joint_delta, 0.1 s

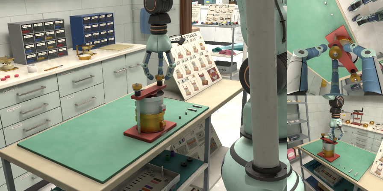R joints 9 3 119 1 51 -127, 371 -56 204, 1 0 -100, -47 88 0, 45, tips 0 -30 146, 27 15 146, -27 15 146. Torso joints 290. Base. Camera -246 839 499, 58 -75 -32, -80 -60 -4

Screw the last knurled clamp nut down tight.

R501500500502501218501t500500500i500500500m500500500 B500500500
